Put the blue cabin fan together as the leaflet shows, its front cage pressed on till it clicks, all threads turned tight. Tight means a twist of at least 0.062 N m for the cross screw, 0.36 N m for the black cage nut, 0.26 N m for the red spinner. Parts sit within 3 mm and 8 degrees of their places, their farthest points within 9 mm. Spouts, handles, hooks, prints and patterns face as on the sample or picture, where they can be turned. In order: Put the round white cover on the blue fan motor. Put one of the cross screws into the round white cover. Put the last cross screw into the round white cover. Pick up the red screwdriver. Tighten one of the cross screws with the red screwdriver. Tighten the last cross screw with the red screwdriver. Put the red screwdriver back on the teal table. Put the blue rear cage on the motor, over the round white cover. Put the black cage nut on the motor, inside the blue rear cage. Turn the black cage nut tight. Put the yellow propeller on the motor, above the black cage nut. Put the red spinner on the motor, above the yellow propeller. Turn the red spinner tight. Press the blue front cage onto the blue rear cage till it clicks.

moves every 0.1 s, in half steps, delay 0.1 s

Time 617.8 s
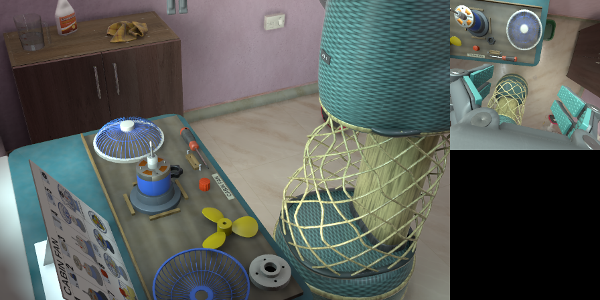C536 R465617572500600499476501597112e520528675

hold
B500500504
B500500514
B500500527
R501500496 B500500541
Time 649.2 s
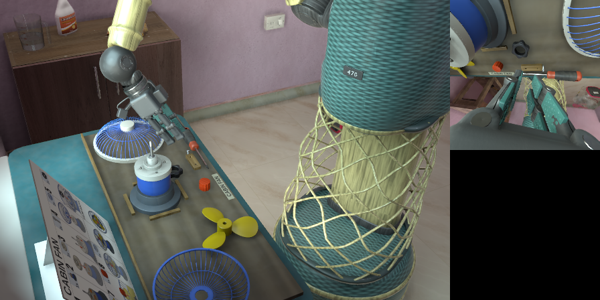C536 R467685523549587502493502600021e468555606

R519550539484424555500
R514550528479430549500
R511544515480442537500
R507532508484460525500
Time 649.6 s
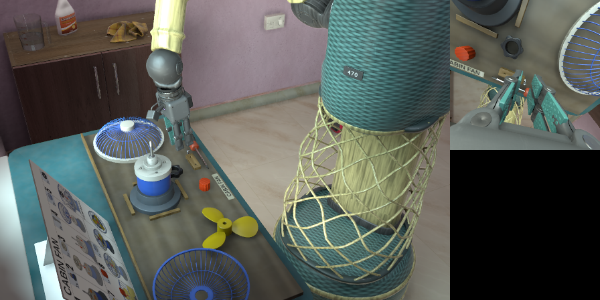C536 R470696530509599505443501582021e482542595

R503518502491476513500e517490483
R500506500496490505500e502498497
R500500500499498502500
hold
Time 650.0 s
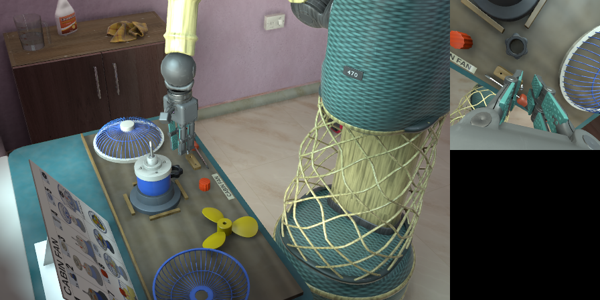C536 R471699531500600500431500572021e487539591

hold
R502510497
R502520494
R501524496
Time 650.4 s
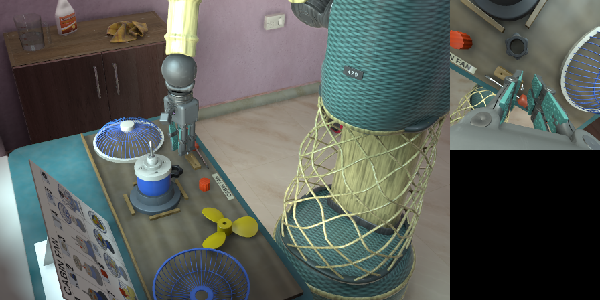C536 R471701530500600500431500572021e487539590

R501522498
R502512501
hold
hold
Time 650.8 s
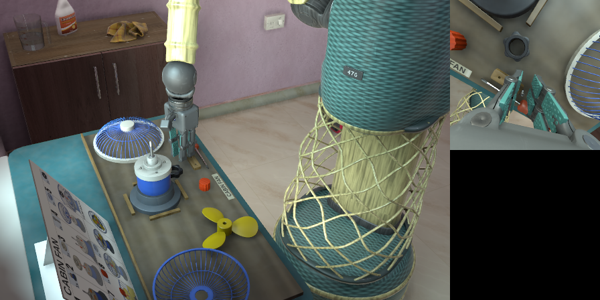C536 R471705530500600500431500572021e486542586

R500500500500500500479
hold
hold
hold
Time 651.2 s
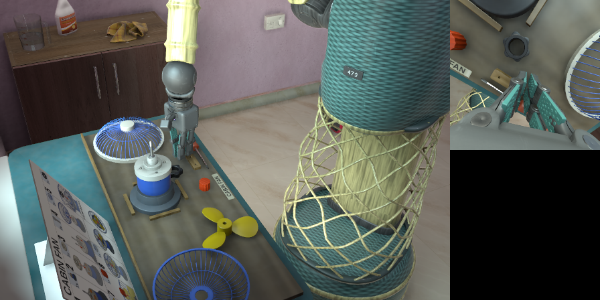C536 R471705530500600500431500572007e486542586

hold
hold
R501486498
R501470498500498500500
R499442494500486500500
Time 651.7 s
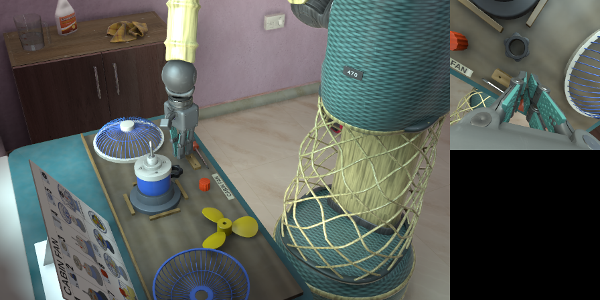C536 R471703530500600500431500572007e486541586

R496418485500472500500e500474572
R493402462500460500500e493482574
R491398438500452500500e486496559
R486404418501448498500
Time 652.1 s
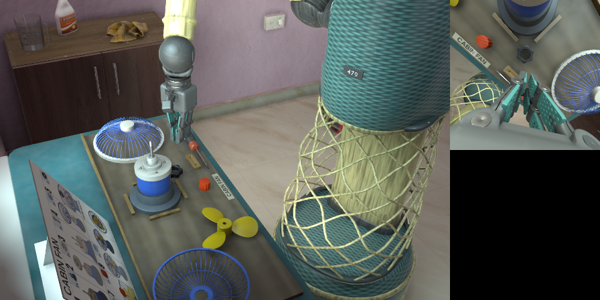C536 R470682522500600500414500551007e486536602

R483412408501446498500
R482418400500446500500
R481426394500446500500
R481438387498446499500e475538457
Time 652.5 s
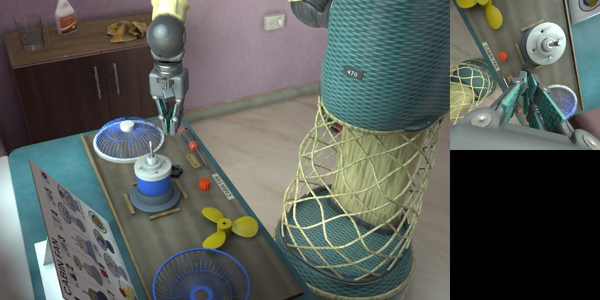C536 R466666505500600500402500518007e483539602

R481456387498448499500e474544444
R482490400499454502500e477548436
R486524418499460502500e477550436
R491562444498460499500
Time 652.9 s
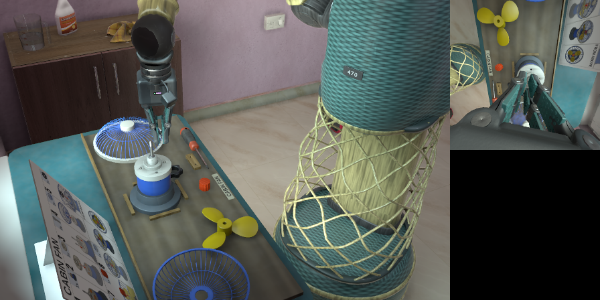C536 R463659483500600501402500482007e478547591

R495584466498460499500
R498576486497472500500
R501550496499486502500
R503522500
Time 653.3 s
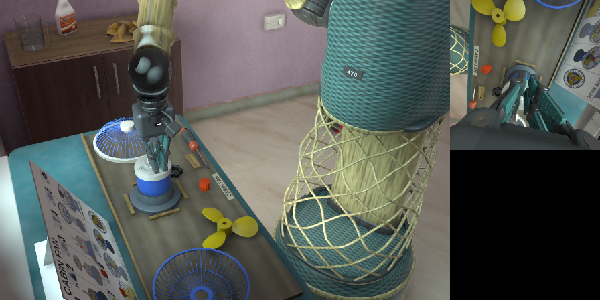C536 R461673477500600500408500460007e473558582

R503508500500498500500
hold
hold
R500502503501500498500
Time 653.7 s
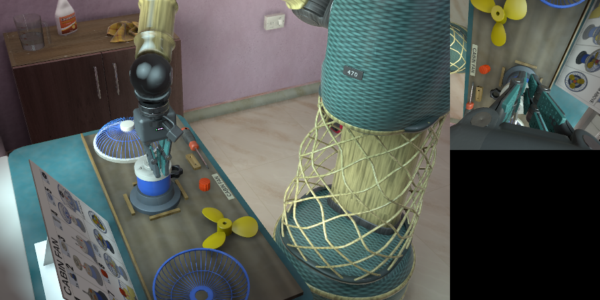C536 R461675477500600500409500458007e473559581

R501506506
R501510506500500497500
R499512504
R500512503
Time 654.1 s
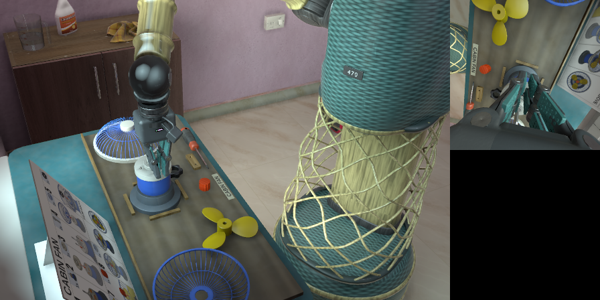C536 R461677477502600500409502458007e472560581

R502512501
R501510498
R500510500
R500508500
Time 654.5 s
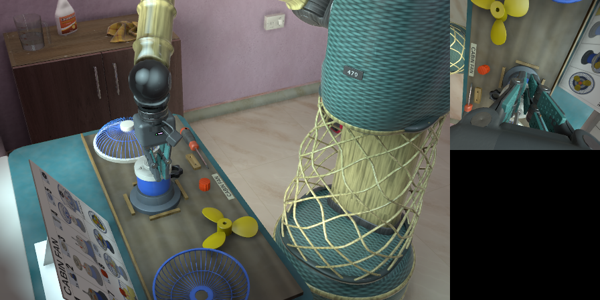C536 R461680478502600500409502458007e471561581

R502506501
hold
R501502498
R501500498e497506500
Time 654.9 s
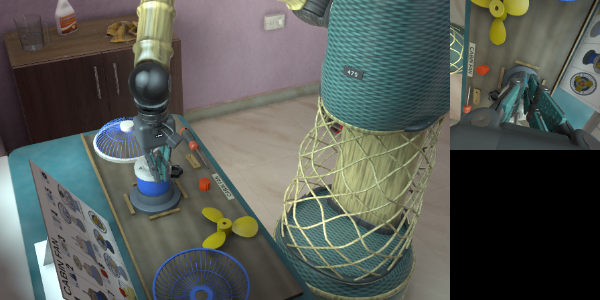C536 R461681478502600500409502458007e471562580

Re496504502
hold
R500498500500500500511
hold
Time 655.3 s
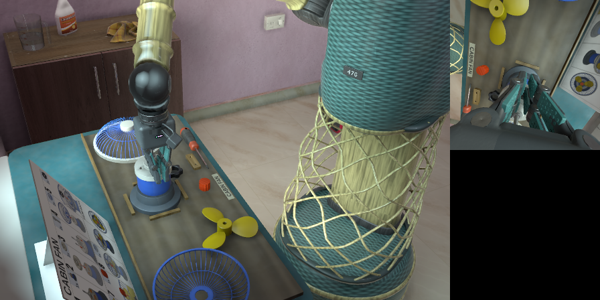C536 R461681478502600500409502458007e470562581

hold
hold
R502498501
R503486500502502501500
R502470501503508502500
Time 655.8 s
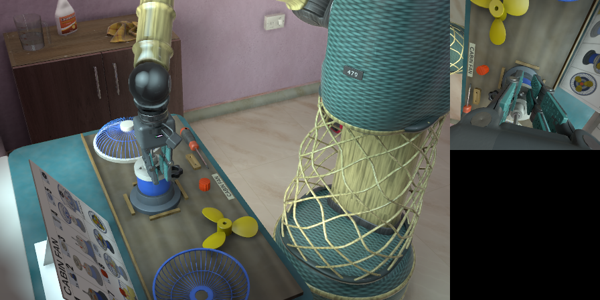C536 R461681478502600500409502458018e470562581

R500440503512528504500
R501412508521552505526e553448479
R504392518528570506500e562442476
R508386536535580503500e561444481
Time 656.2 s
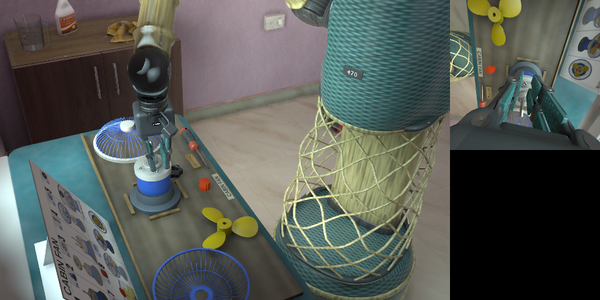C536 R461669479501600508402502478023e477555579

R511392560537582497500
R514408579536584492500
R518434600534584488500
R522460613532582484500e497474562
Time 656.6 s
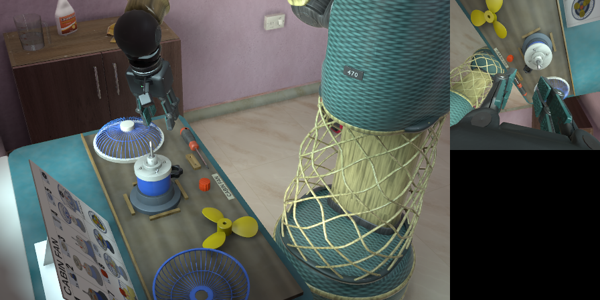C536 R464647491514595529407502537044e488543579

R520486614527578477500
R518504607523572475500
R519514596518566476500
R520520584515562476500
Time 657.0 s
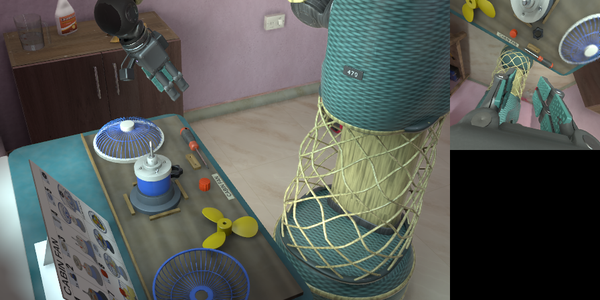C536 R468643516548583528447501585044e484539599

R516526579511558475500
R514532572507554478500
R511538565504552478500e470520592
R512540558503550480500e469526594
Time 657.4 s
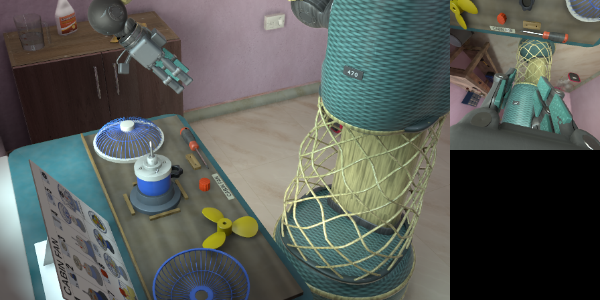C536 R471648531567573511483501598044e480540613

R512546551501548478500
R511550545498548479500
R508556540497548480500
R507558535496548482500
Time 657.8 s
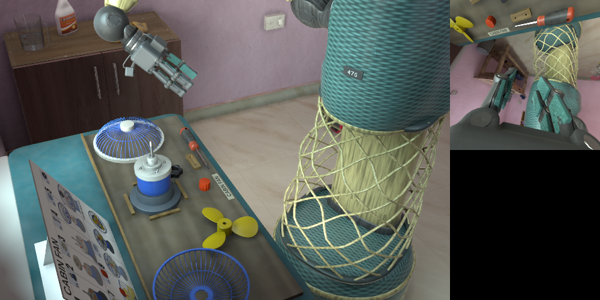C536 R473660543578560481524501597044e472549637

R506560529493546482500
R507562525490546483500
R504566518489548485500
R504566515488548486500
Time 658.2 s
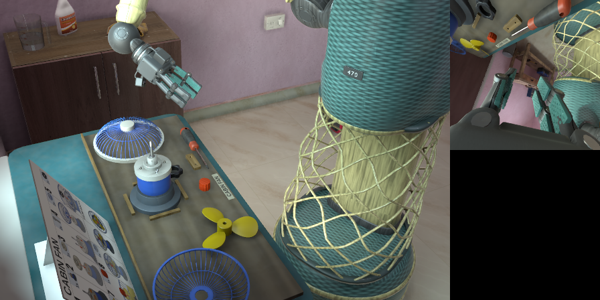C536 R474673549573547451556500583044e466562657

R502568511486548485500
R502568507485550487500e484612607
R499566504485546489500e490608595
R499558502486540492500e495602581
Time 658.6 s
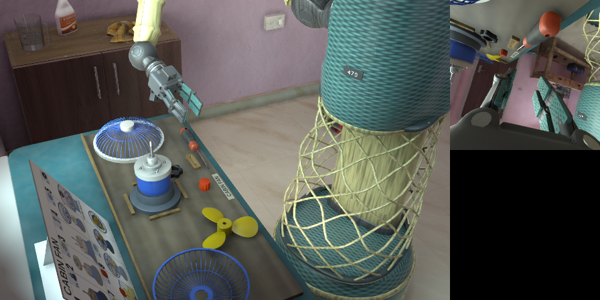C536 R474688551554533423582500558044e462585679

R500542500491530496500e501578560
R502526501494520498500e503548537
R501510498
hold
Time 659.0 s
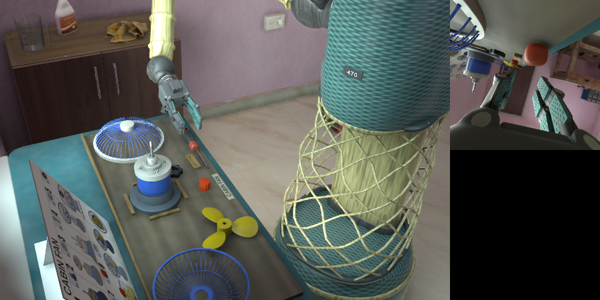C536 R474696552540526412591500542044e462596687

hold
hold
R498510496500502500500
R498522493
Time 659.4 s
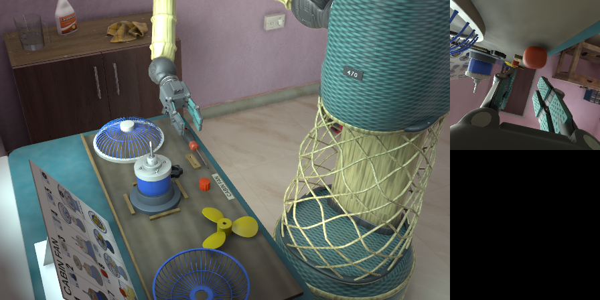C536 R474696552539526412591500541044e462598688

R498530496
R498532499
R500528500
R503520500
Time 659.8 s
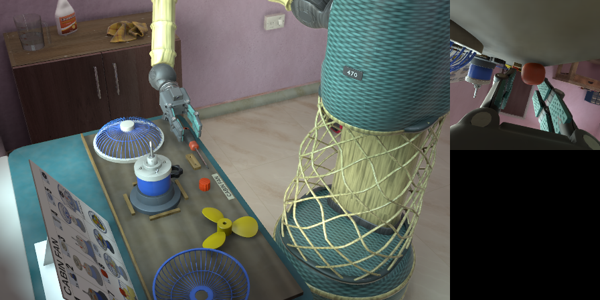C536 R473702551539526411592500540044e460603688

R501510498
hold
hold
R500498500500500500460
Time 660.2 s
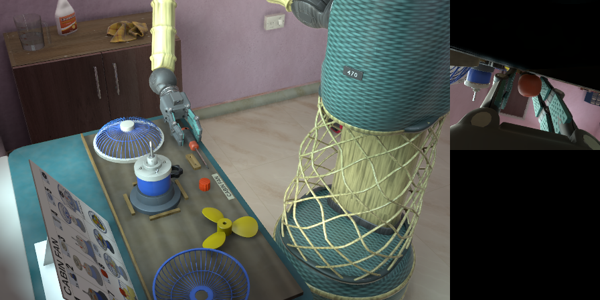C536 R473705551538526411592500540044e459606688

R500498500500500500460
R501500498500500500460
R501500498500500500490
R501500498500500500490
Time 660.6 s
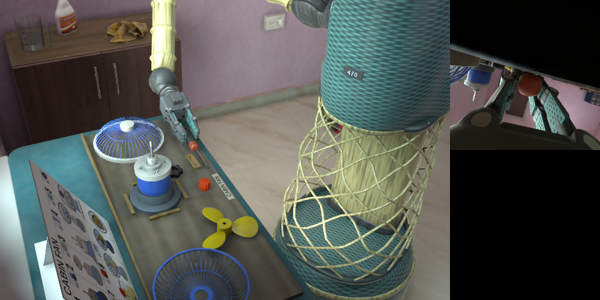C536 R473705551539526411592500540029e459606688

R501500498500500500490
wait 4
R501488498
R500476500500498500500
R503466500503488502500
R506464499506474505500
R504462498510458507500e488412415
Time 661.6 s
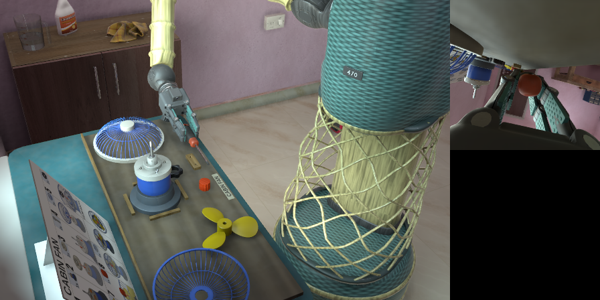C536 R473701551541527413590500543029e460600685

R501462498511444508500e487422403
R502462501515436511500e488416377
R501460498513432512500e494412356
R500458493511432515500
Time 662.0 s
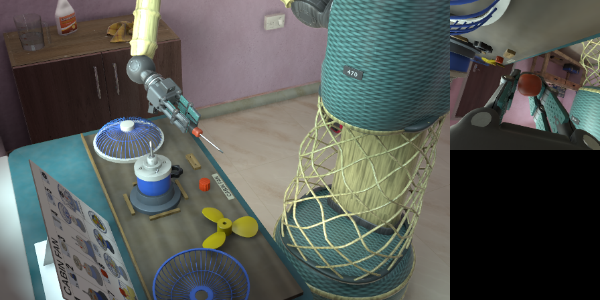C536 R474693551568537436569501573029e457581664

R500458493510430517500
R498458493507430518500
R494460491504428518500
R494460488503428517500
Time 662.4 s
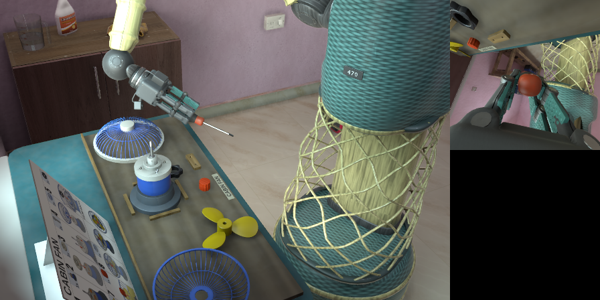C536 R473684550584550478525501597029e459566635

R495458484501428518500
R493460482496426519500e533464408
R491460481493424520500e536466420
R488458479491420518500e539464430
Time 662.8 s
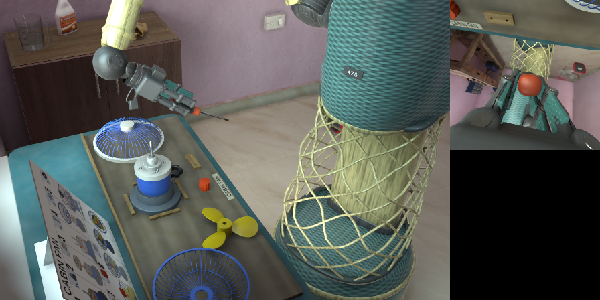C536 R472675547576561521472501596029e466557613

R487456473487418518500
R486458468483414517500
R483456465481408516500
R481456461479404512500e537462487
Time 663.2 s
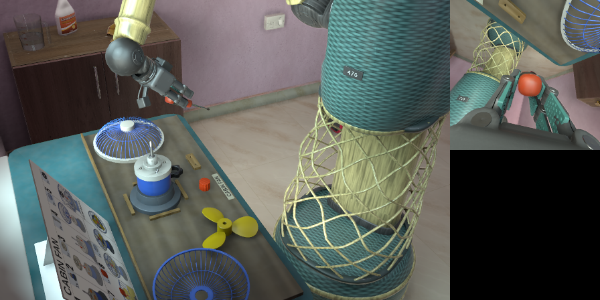C536 R469666541538575554418501557029e477546598

R482456457474402508500e526468512
R482460454472400501500e516474532
R481460451472400497500e506484549
R481462449473402493500e491496563
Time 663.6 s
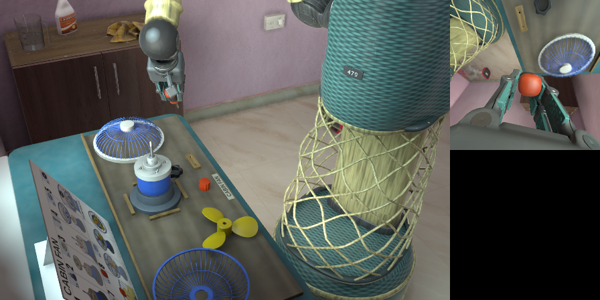C536 R465657532495586550401501488029e481541604

R481464449474402488500e477510572
R481464449476400482500e463524577
R482466447480400480500e454540576
R483468445484402478500e449552567
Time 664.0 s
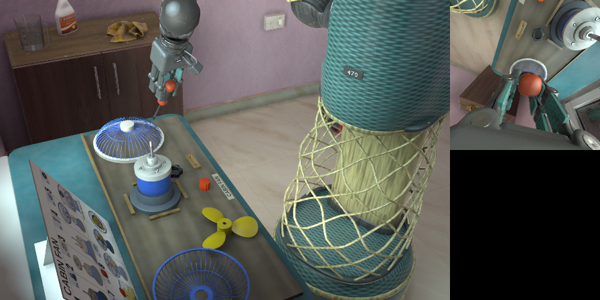C536 R461650522477594526427501432029e477543615

R483472445488406476500e448562551
R483472448492408474500e449564532
R484474451497408473500e455562511
R484476451502410474500e461556489
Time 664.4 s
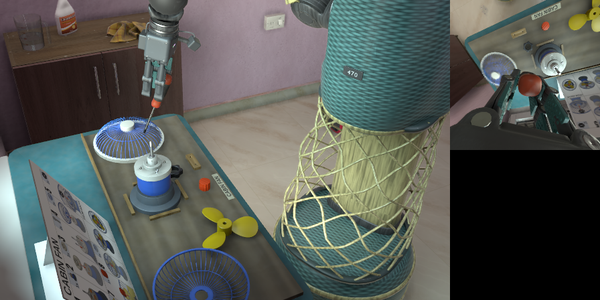C536 R458643511484599503489501401029e466555625

R485478449506412475500e468550466
R485478449509412477500e476542445
R483480448514408478500e484536427
R486486452514410481500e486540418
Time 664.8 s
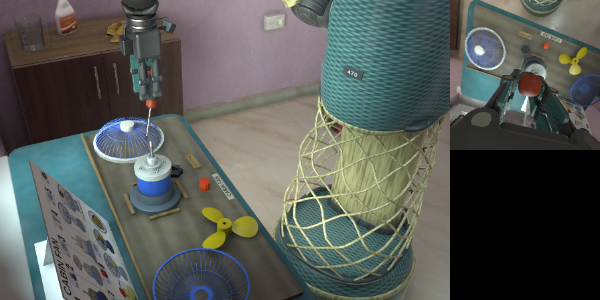C536 R454638501502600503553501415029e459565618

R488504462516418485500e487542423
R493524475514434491500e492536437
R495532489510464497500
R500528497
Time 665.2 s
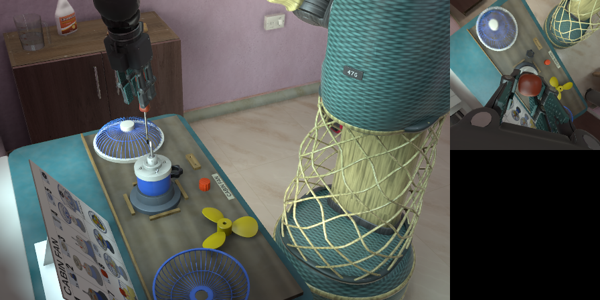C536 R451639493508598517591499459029e457573602

R502514501
hold
hold
R504512501
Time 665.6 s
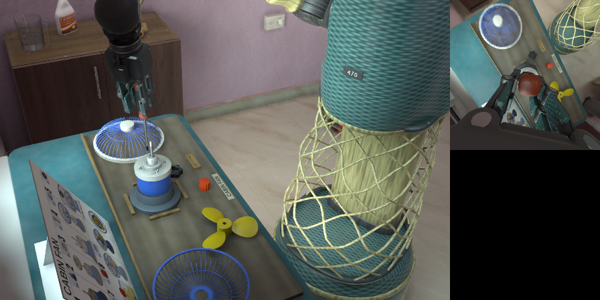C536 R451643492507598519593500464029e457575600

R506522502
R504522501
R501514498
R501510498
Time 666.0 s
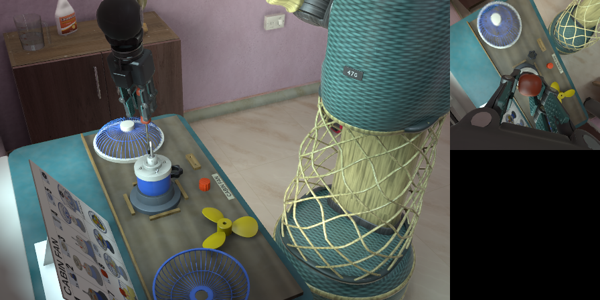C536 R452646492507598519593500464029e456576600

R500510500499504502500
R499508502498526499500
R494510505498556499500e494504515
R491510508498584499500e494502525
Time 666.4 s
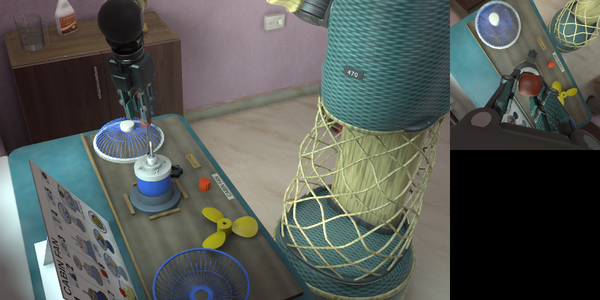C536 R452647492508598518590501457029e456576601

R492512511498602499500e497494535
R496512512500610500500e499488542
R498512513502612501500e501482546
R499512514502612501500e506478549
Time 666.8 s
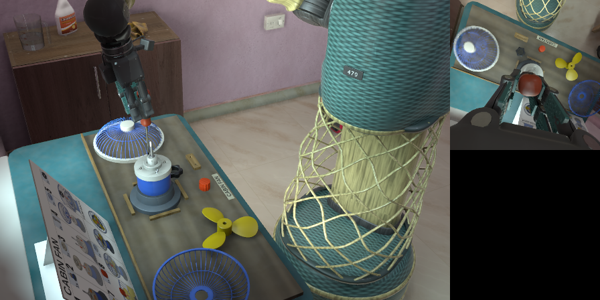C536 R450647495518598506531500405029e456573610

R502512514502612501500e512470548
R505512514502610501500e517464545
R506512512503608500500e523456537
R509512512503606500500e530450527
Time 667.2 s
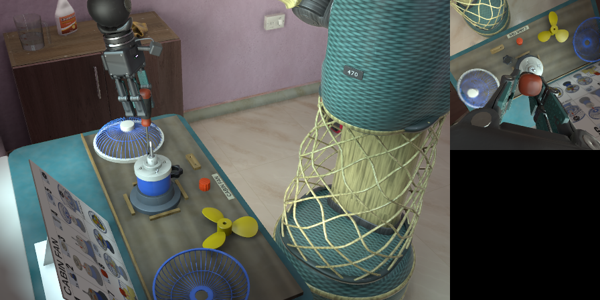C536 R450647497518598491461499408029e458567618

R510512510503604500500e537442514
R511512508504602498500e546434499
R514512505504602498500e556426481
R515512503505602496500e568420465
